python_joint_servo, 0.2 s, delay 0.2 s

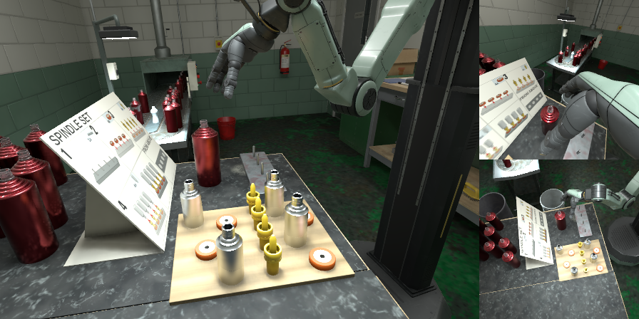R joints -18 36 106 -48 -115 82, 700 39 283, 47 3 -88, 6 -100 0, 115, tips 19 -13 148, 27 125 149, 5 126 150, -16 126 145. Torso joints 736. Base. Camera 849 704 391, -25 -88 -41, -96 29 -4
arm.servo_j([-0.306, 0.624, 1.851, -0.837, -2.001, 1.430])
arm.gripper.move(0.115)
arm.move_thumb(0.019, -0.013, 0.148)
arm.move_index(0.027, 0.125, 0.149)
arm.move_middle(0.005, 0.126, 0.150)
arm.move_ring(-0.016, 0.126, 0.145)
torso.move(0.736)
base.move(0.000, 0.000, 0.000)

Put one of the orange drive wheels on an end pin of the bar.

arm.servo_j([-0.305, 0.625, 1.847, -0.836, -1.999, 1.431])
arm.gripper.move(0.087)
arm.move_index(0.021, 0.125, 0.148)
arm.move_middle(0.007, 0.056, 0.110)
arm.move_ring(-0.015, 0.055, 0.118)
